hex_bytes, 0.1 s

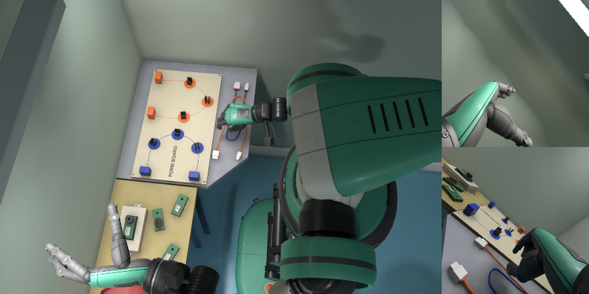R -43 1379 681, -39 92 10, -92 -39 4, 13, tips 15 27 124, 15 66 125, 6 44 74, -10 40 66, -21 39 60. L -264 738 179, -58 -2 82, 82 0 58, 96, tips 15 12 123, 21 -106 124, 4 -106 125, -13 -107 122, -28 -104 102. Base. Camera 1440, -4 91 41, 100 4 0

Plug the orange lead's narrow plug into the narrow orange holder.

83A78A7F48B68DC8D9DE7800800800800800800800800800800800800800800800800800800800800800000800800800800800800800800800800800800800800800800800800
